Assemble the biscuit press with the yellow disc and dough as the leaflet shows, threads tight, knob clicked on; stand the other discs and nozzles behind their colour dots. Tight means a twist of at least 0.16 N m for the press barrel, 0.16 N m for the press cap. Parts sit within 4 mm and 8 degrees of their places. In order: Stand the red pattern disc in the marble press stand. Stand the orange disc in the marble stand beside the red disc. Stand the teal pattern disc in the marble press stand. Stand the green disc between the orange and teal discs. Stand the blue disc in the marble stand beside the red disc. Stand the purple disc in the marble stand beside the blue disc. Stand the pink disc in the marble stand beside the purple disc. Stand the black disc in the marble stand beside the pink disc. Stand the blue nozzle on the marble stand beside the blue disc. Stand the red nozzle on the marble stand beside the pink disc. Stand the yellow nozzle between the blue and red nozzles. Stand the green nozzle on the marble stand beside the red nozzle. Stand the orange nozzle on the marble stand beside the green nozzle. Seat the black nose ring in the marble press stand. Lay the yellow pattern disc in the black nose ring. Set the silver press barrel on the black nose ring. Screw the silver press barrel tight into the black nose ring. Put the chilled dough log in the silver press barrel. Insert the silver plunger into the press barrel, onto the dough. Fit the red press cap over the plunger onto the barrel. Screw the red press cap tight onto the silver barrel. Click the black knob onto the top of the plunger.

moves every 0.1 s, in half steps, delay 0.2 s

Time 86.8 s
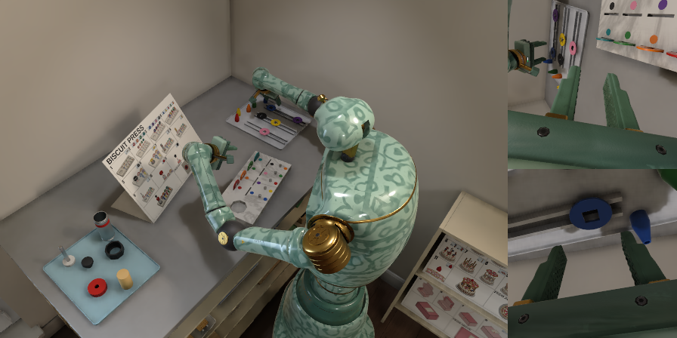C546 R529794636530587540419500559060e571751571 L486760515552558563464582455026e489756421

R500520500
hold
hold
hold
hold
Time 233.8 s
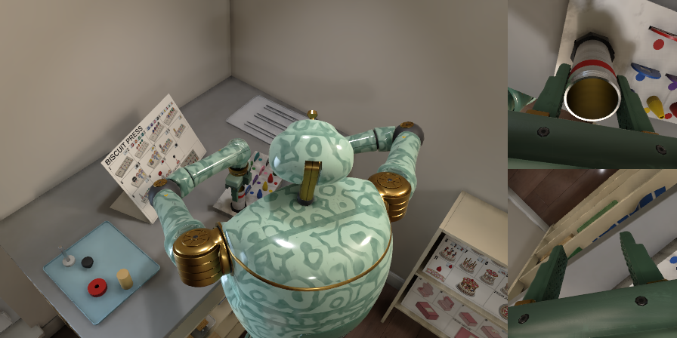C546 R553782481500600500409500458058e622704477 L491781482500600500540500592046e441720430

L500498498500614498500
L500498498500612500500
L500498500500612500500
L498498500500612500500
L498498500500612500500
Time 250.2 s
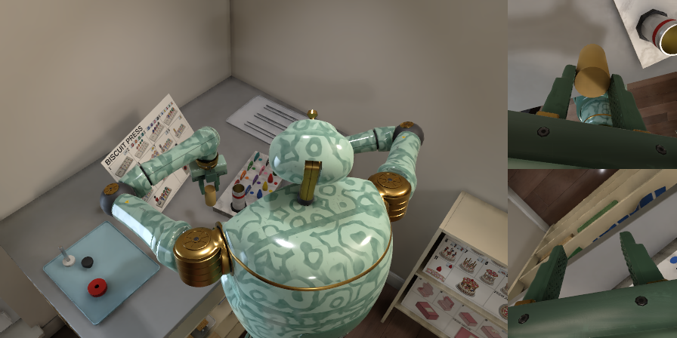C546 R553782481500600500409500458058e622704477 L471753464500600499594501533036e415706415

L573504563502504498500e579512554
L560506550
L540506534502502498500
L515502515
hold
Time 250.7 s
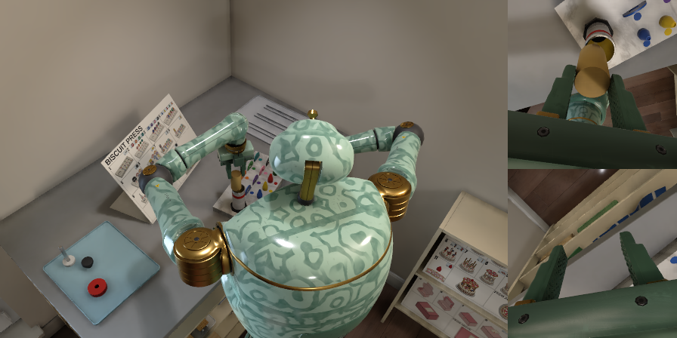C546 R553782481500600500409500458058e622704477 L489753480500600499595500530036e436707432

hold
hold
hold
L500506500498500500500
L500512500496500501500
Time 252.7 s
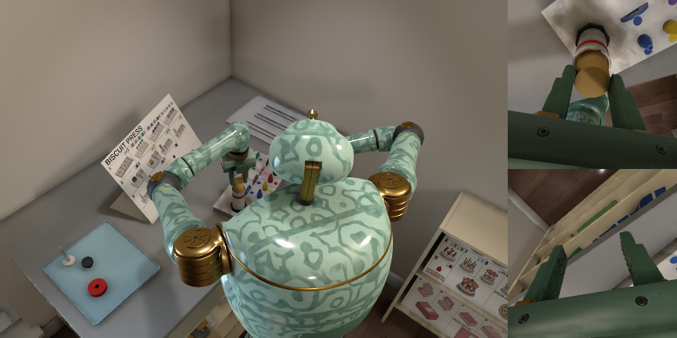C546 R553782481500600500409500458058e622704477 L491765482500600497596501530036e441715432

L500514498
hold
hold
L500498500500500500515
hold
hold
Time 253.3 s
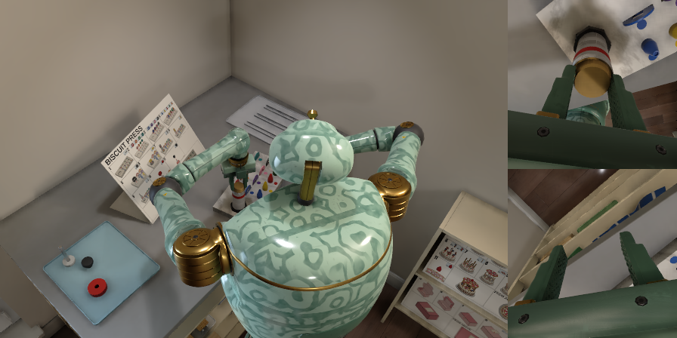C546 R553782481500600500409500458058e622704477 L491771482500600497595501530036e441719431

L500500498
L498496498
L485480493502498500500
L466464485502494500500
L431474468504488503500
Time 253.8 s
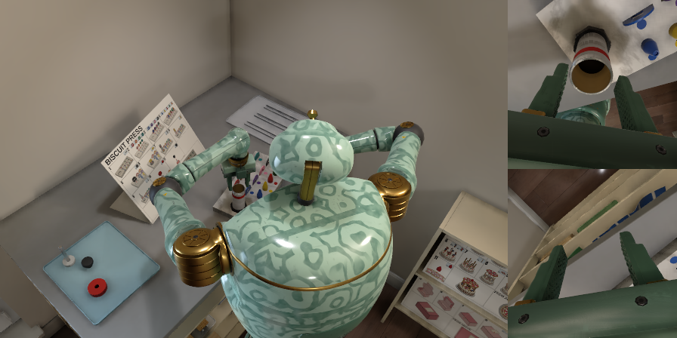C546 R553782481500600500409500458058e622704477 L491771482500600497596501530051e441719431

L397492456503482505500
L380504448503478505500
L376506445505478505500e410504415
L376508445505478505500e418506409
L376506445505478505500
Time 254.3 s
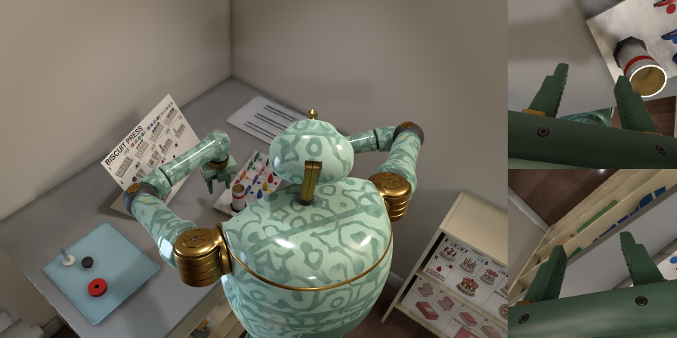C546 R553782481500600500409500458058e622704477 L471767474498600501591502541051e424716421

L378506446503478505500
L378506446503478505500
L378506448505478505500
L376506445505480507500
L376506445505480507500
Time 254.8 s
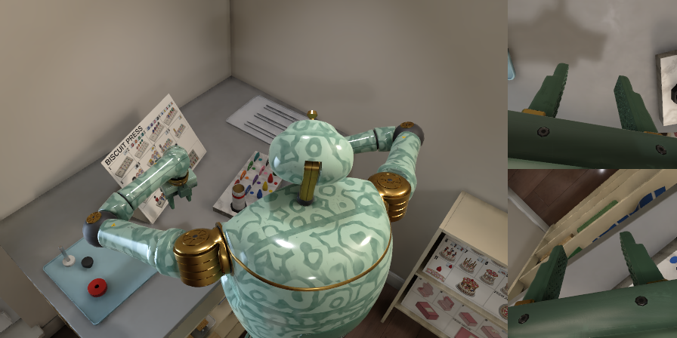C546 R553782481500600500409500458058e622704477 L439768460493600505581502558051e405715396

L380504448505478505500
L376504447505478505500
L378504448505478505500
L378506448507478505500
L378506448507478505500
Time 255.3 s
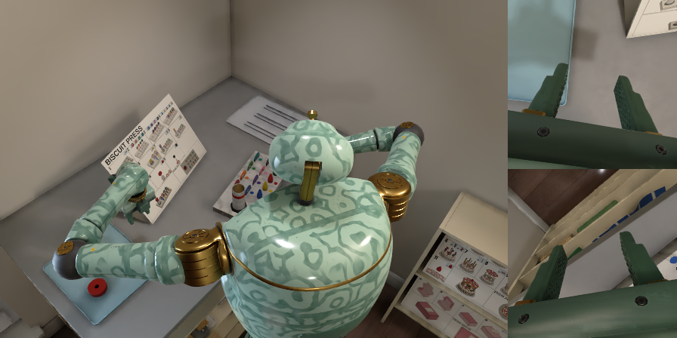C546 R553782481500600500409500458058e622704477 L406770446487599508568503573051e397710371

L378504446505478507500
L380504446505480507500
L380504448505480505500
L387504452505480505500
L408502460505484505500
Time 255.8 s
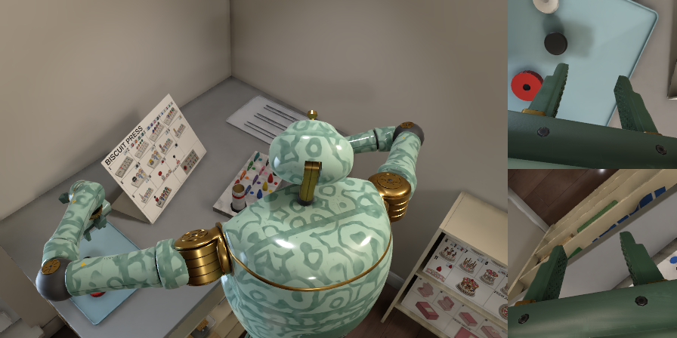C546 R553782481500600500409500458058e622704477 L377771433482598510554502584051e396704356

L438502472503488505500
L468500486
hold
hold
L502500500502500500500
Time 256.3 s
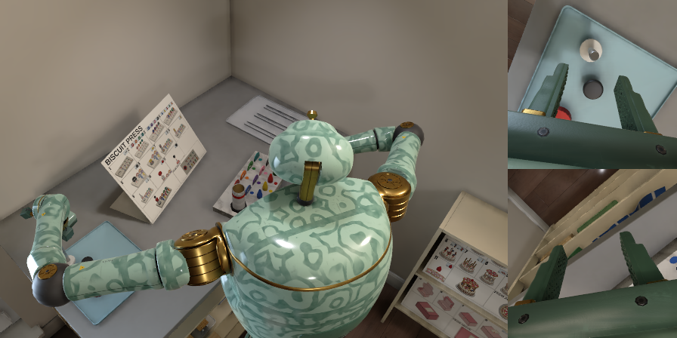C546 R553782481500600500409500458058e622704477 L353772423477597510541500591051e396703353

L500500500
hold
L498502502500500500475
L486514508
L473528515498500500500
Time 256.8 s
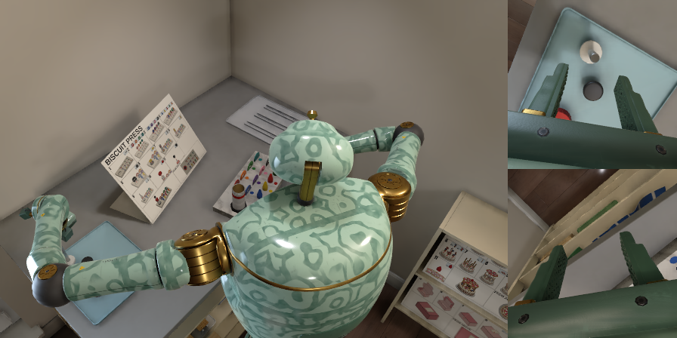C546 R553782481500600500409500458058e622704477 L353772423476597511541500591051e397703353

L473544513
L482552509
L493552503
L500542500
L500524498
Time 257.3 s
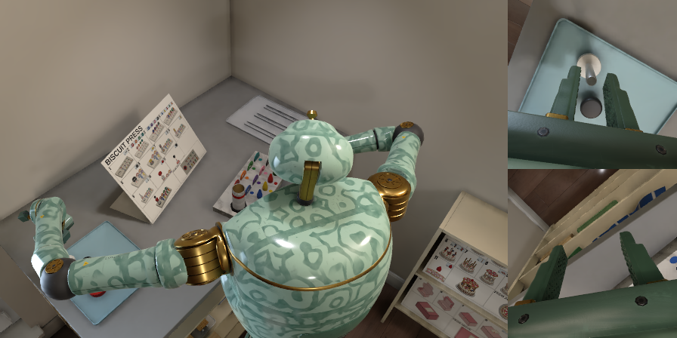C546 R553782481500600500409500458058e622704477 L348780425477597510541500591026e397708360

hold
hold
hold
L502498500500502500474
hold
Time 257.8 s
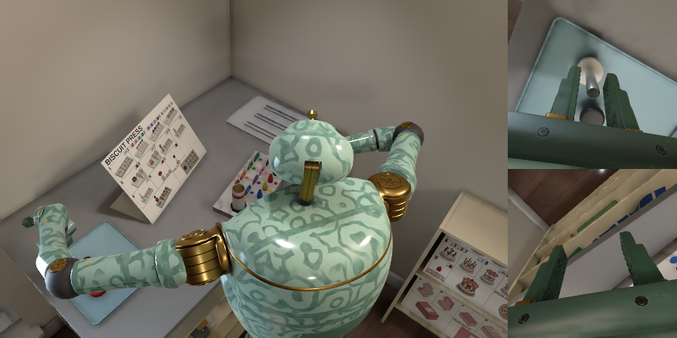C546 R553782481500600500409500458058e622704477 L348787425477597510541500591026e397711362

hold
hold
L500482500
L502454500
L519430506500502500500
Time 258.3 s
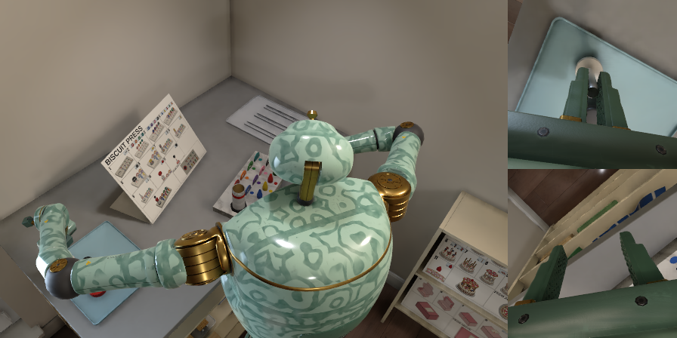C546 R553782481500600500409500458058e622704477 L348787425477597510542500591011e397711362

L552420516500508500500
L582424530500514500500
L605438539500518500500
L618450543498520498500
L624456544498520498500e498490512
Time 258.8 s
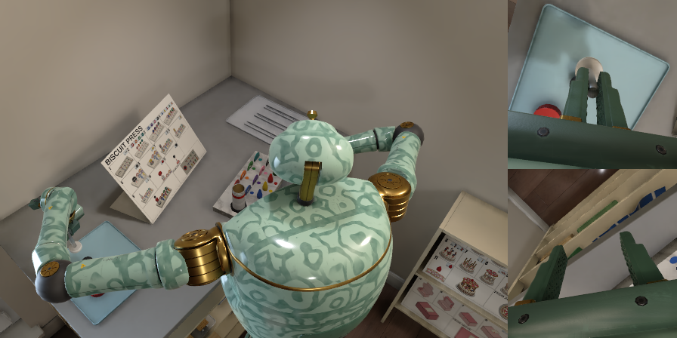C546 R553782481500600500409500458058e622704477 L360769430477596512548500588011e396704356

L623458546500520498500
L621460546500520498500
L625464547498522498500
L623468546498522500500
L627472547500522500500
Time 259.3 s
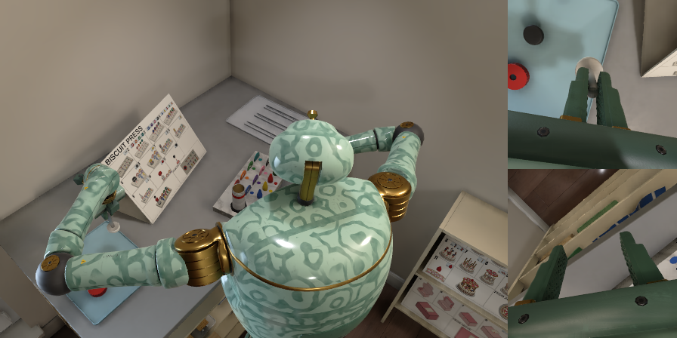C546 R553782481500600500409500458058e622704477 L388759441479596516562500579011e396703360

L627474547500522498500
L625478547500520498500
L625482547500520498500
L627484547500522500500
L625488547500522500500
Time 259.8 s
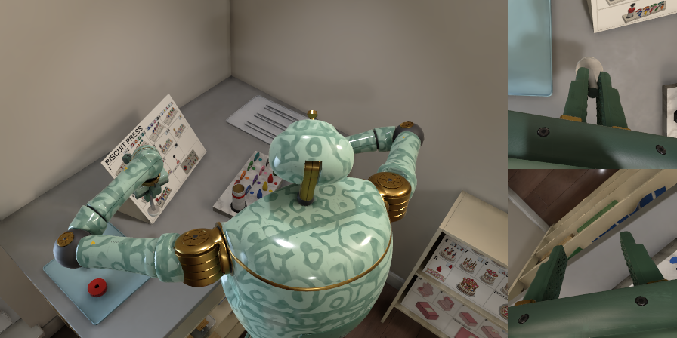C546 R553782481500600500409500458058e622704477 L424751455483597520577500564011e398707379

L627492547500522500500
L628496545500522498500
L628498545500522498500
L627502547500522498500
L623504546500520500500
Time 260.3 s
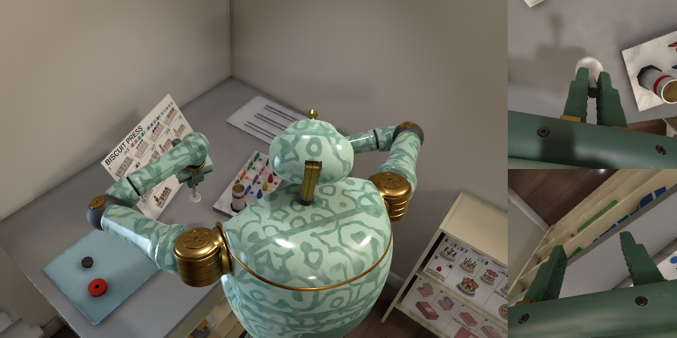C546 R553782481500600500409500458058e622704477 L457749467488597522588500548011e408708406

L618508543502520498500e586514574
L603508536502518498500e578518558
L578506527502514498500e562516538
L550504518500508498500
L521502508
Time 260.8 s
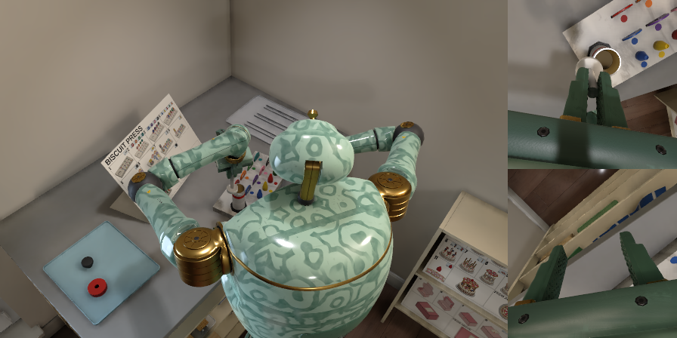C546 R553782481500600500409500458058e622704477 L485751478491597524594501533011e429710427

hold
L498500500
hold
L500500502506500501500
L497504504513500505500
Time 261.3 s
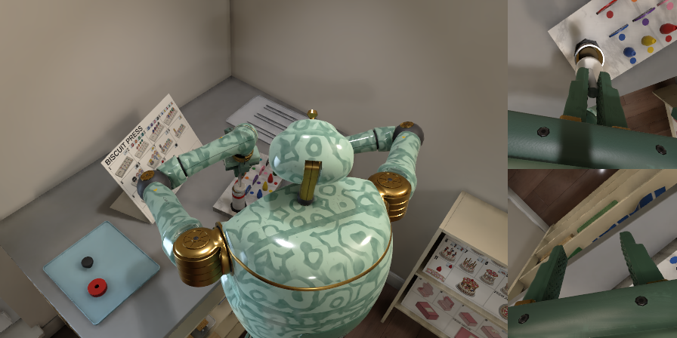C546 R553782481500600500409500458058e622704477 L492751480493597524596500530011e435711430

L495508505519500506500
L495508507519500506500
L495508505513500505500
L498510502
L501512496
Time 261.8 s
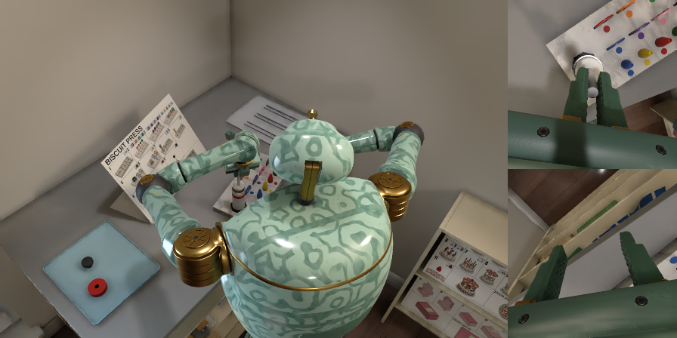C546 R553782481500600500409500458058e622704477 L491753482489593536596500529011e434714429

L502508490
L502504490496500499500
L500504500491500496500
L498506510485500495500
L495508513481500494500
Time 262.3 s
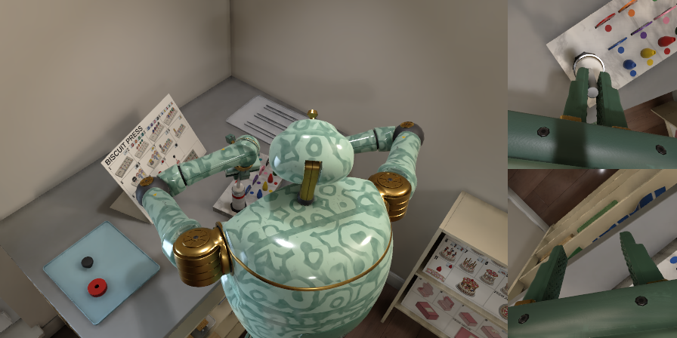C546 R553782481500600500409500458058e622704477 L491755481489592537596500529011e434715428

L496504511485500495500
hold
L500500500
hold
hold
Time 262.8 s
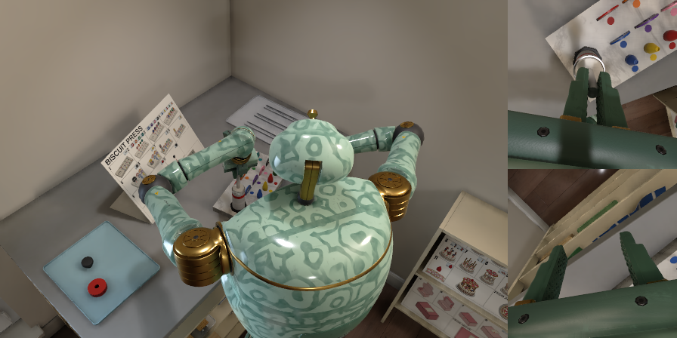C546 R553782481500600500409500458058e622704477 L490757483493597525596500529011e435715429

L500520500
L500540500
L500544500
L500534498
L500520498
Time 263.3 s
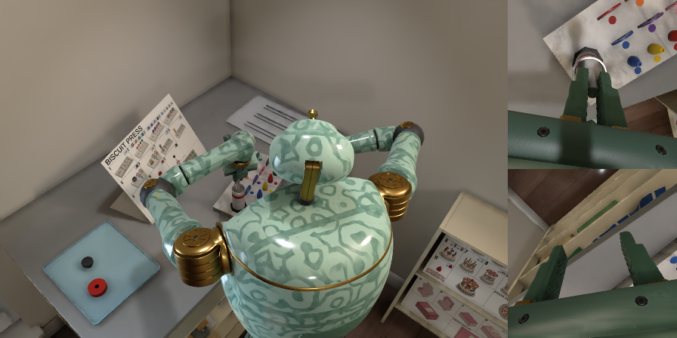C546 R553782481500600500409500458058e622704477 L490763483492597525596500530011e436718429

hold
hold
hold
L500498500500500500540
L500498500500500500540
L500498498500500500540
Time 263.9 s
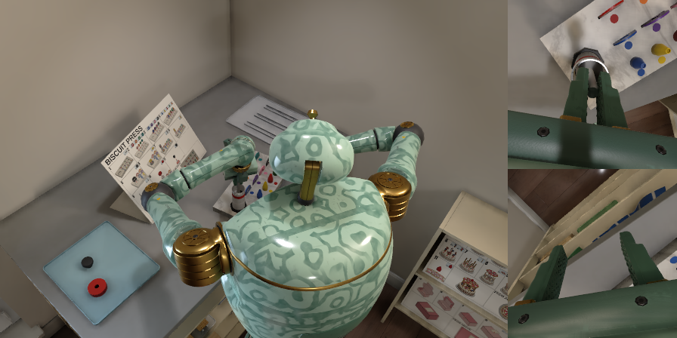C546 R553782481500600500409500458058e622704477 L490766483492597525596500529011e436721428

L500500498500500500520
hold
hold
L498482500
L498454498
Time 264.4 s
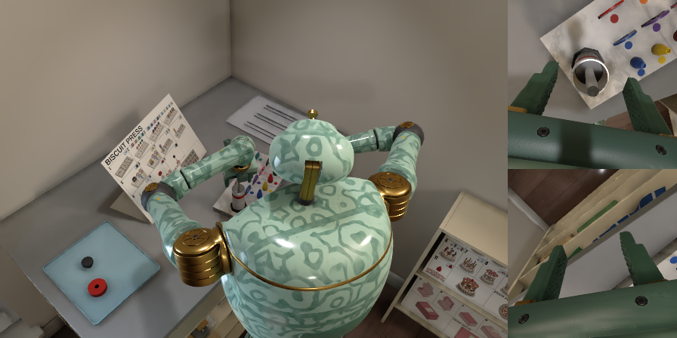C546 R553782481500600500409500458058e622704477 L490766483492597525596500530071e436721428

L479442484500490498500e476466499
L447454459499476496500
L414482437497466495500
L398506425495460493500
L394524418493456493500
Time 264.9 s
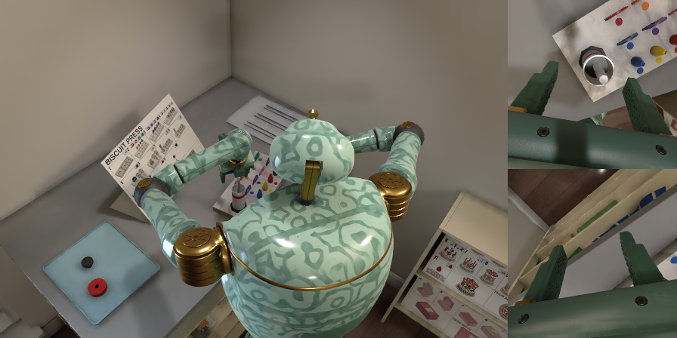C546 R553782481500600500409500458058e622704477 L487757481492597525594499534071e430715426

L394530418493454493500
L393530420495454493500e429506395
L393532420495454493500e438506388
L392536418493454493500
L394538418493456493500
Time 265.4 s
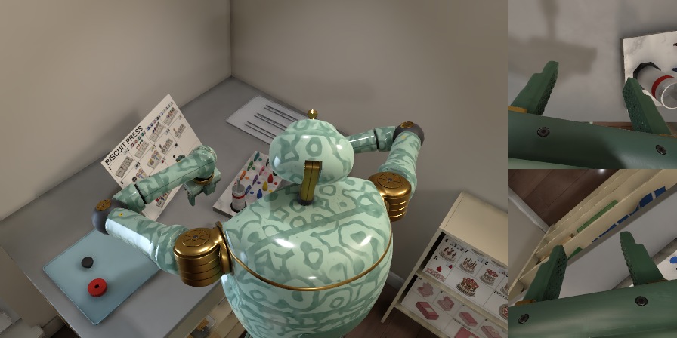C546 R553782481500600500409500458058e622704477 L458761460490598518572494569071e409714403

L395538421495456495500
L397538421495456495500
L397540421495456493500
L401542424495458493500
L401544424495458493500
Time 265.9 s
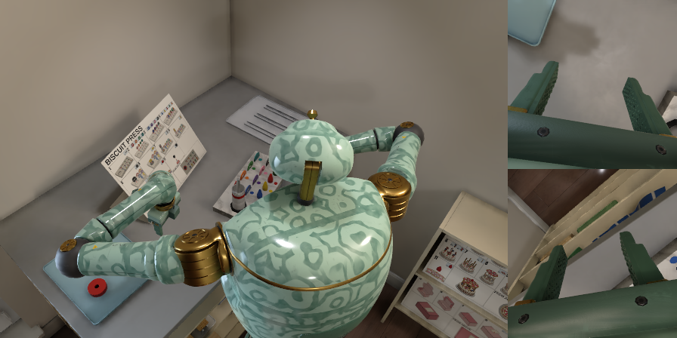C546 R553782481500600500409500458058e622704477 L433770441491599511542494591071e398711372

L400544426497458493500
L398546425497458495500
L400546426497458495500
L404546426495458493500
L409546432497460493500
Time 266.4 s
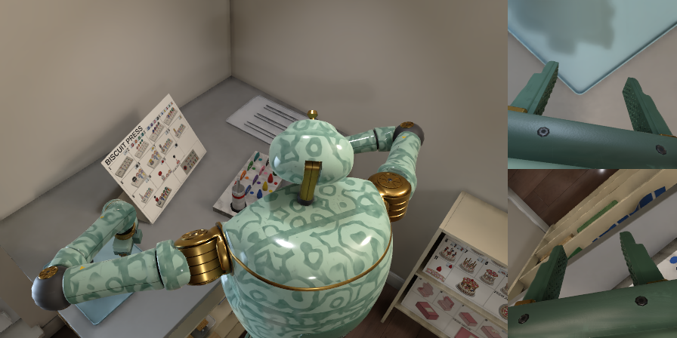C546 R553782481500600500409500458058e622704477 L407782421494600505504495600071e397702350

L422540442497468495500
L438532453498474498500
L461520470498482498500
L482508486
hold
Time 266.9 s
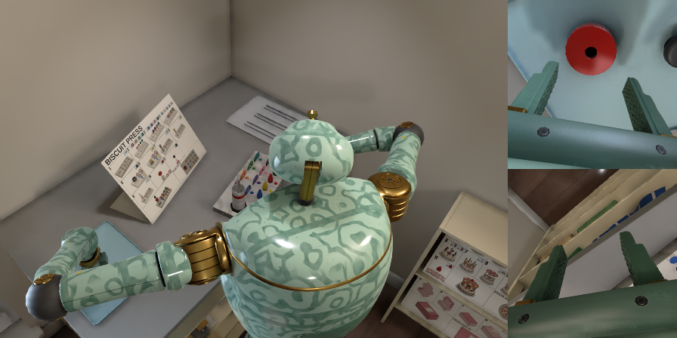C546 R553782481500600500409500458058e622704477 L382794402500600500468500595071e398699344

hold
hold
hold
L500516500
L500532500500500502500
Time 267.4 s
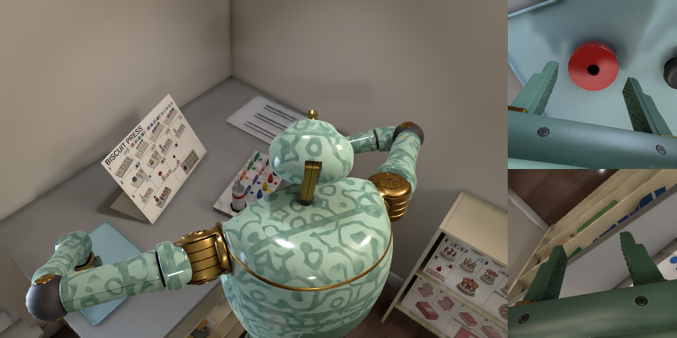C546 R553782481500600500409500458058e622704477 L380795401500600500465500594071e398699344

L500538500
L500532500
L500520500
hold
L500500500
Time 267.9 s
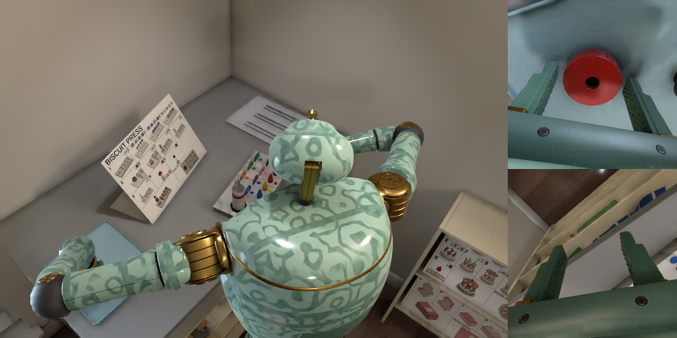C546 R553782481500600500409500458058e622704477 L380803401499600499465500594071e398703347

hold
L500500498500500500477
hold
hold
L500498500
L502494500
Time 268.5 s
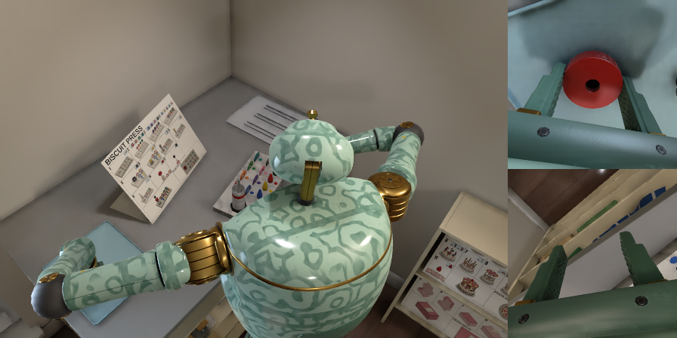C546 R553782481500600500409500458058e622704477 L379804401499600500465500594056e398703347

L507470503
L517442509
L540418524498502500500
L563406541
L574402547
L578402550
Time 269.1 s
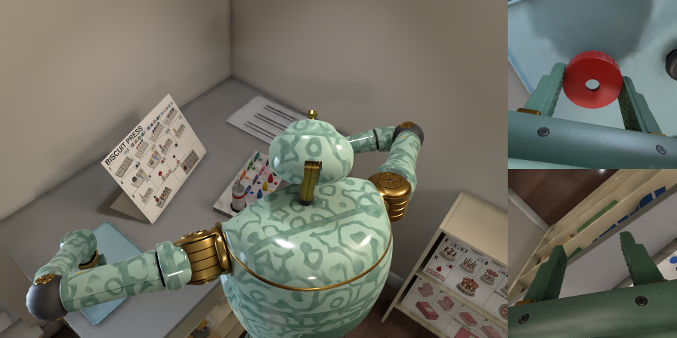C546 R553782481500600500409500458058e622704477 L382795402499600500465500594056e398699344

L582406550500502498500
L585410553
L589414556
L593422559498502500500e489524569
L598426564
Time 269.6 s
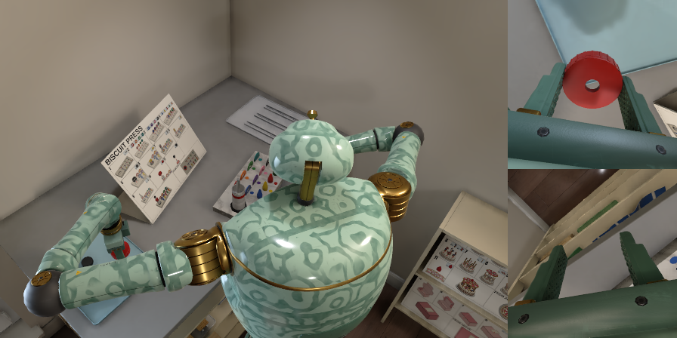C546 R553782481500600500409500458058e622704477 L404768416499600500466500594056e397697346

L599432566
L603440567500502498500
L606448565
L611458568500502500500
L611466570500502500500
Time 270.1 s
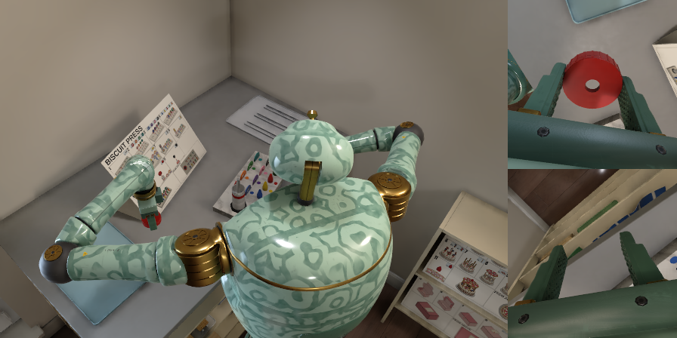C546 R553782481500600500409500458058e622704477 L426751431499600499467500594056e396702370

L613478571
L613488571500502498500
L615500571
L615512571500502498500e581512607
L613526571502502498500e588528594
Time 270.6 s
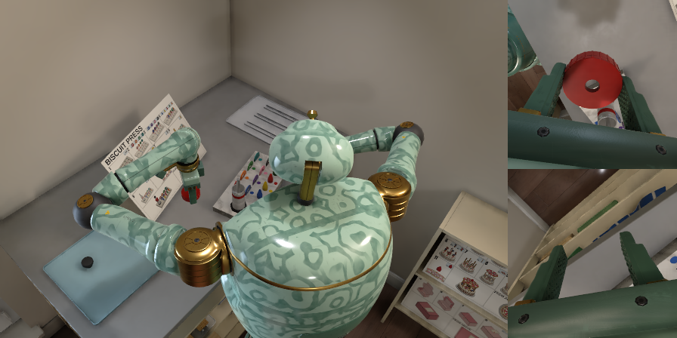C546 R553782481500600500409500458058e622704477 L458742451499600499468501595056e406699404

L609536570e592534581
L605542567502502498500e595536569
L596544561e593538555
L576540547
L555532533
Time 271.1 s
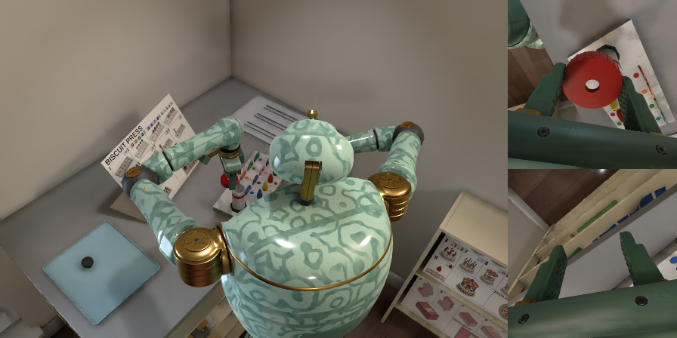C546 R553782481500600500409500458058e622704477 L487749470499600498470501595056e430704429

L527518517
hold
L498502500
hold
hold
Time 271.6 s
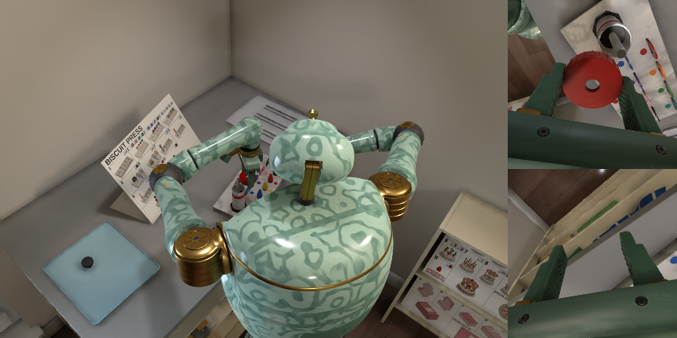C546 R553782481500600500409500458058e622704477 L499755478499600499470501595056e442709435

hold
L482500511
L464502519
L459510521
L468516516502502500500
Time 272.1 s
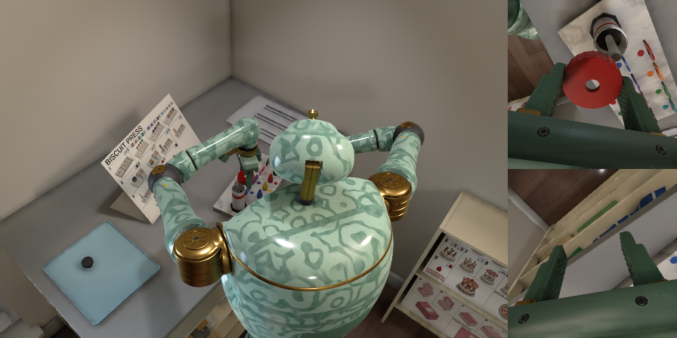C546 R553782481500600500409500458058e622704477 L497756479499600499470501595056e442709434

L482524509
L493528503
L500528500
L502522500
L500512498
